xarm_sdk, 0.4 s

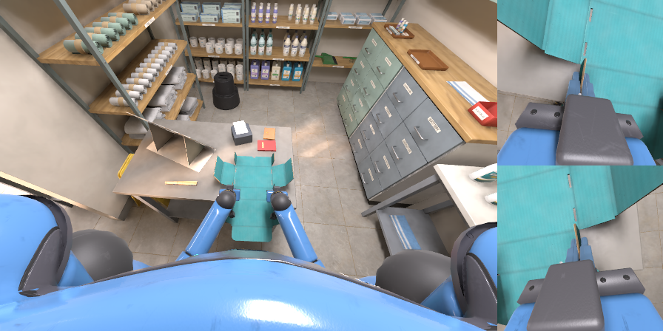R 463 -109 39, 57 1 -82, 2 -100 0, 6. L 460 112 38, 57 1 -82, 2 -100 1, 6. Base. Camera 100 4 856, 54 3 -84, 6 -100 0
right.set_servo_cartesian([463.2, -109.3, 38.7, -180.0, -34.9, 0.9])
right.set_gripper_position(58)
left.set_servo_cartesian([459.7, 111.8, 37.7, 179.6, -34.8, 1.4])
left.set_gripper_position(58)
base.move(0.0, 0.0, 0.0)

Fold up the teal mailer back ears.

right.set_servo_cartesian([471.5, -109.0, 41.5, -180.1, -23.0, 0.9])
right.set_gripper_position(0)
left.set_servo_cartesian([469.1, 110.9, 40.4, 180.2, -22.9, 1.1])
left.set_gripper_position(2)
